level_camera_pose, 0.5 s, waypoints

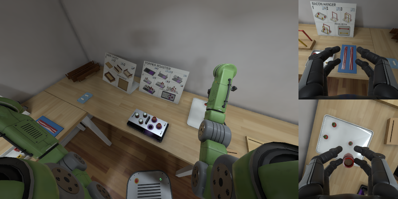R 439 530 421, 27 96 -1, -9 2 -100, 27, tips 19 -21 146, 18 22 146, -18 22 146, -18 -22 146. L -700 427 267, -76 58 31, 38 0 93, 40, tips 18 28 147, 18 -28 147, -18 -28 147, -18 28 147. Base. Camera 741, 0 76 65, 100 0 0
R610632355527596499491502400027t500500500i500500500m500500500r500500500 L325607317424558531538500593040t500500500i500500500m500500500r500500500 B500500500

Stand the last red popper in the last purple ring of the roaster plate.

R585631354528595516548501412028m500495499r500505498 Lt500501500
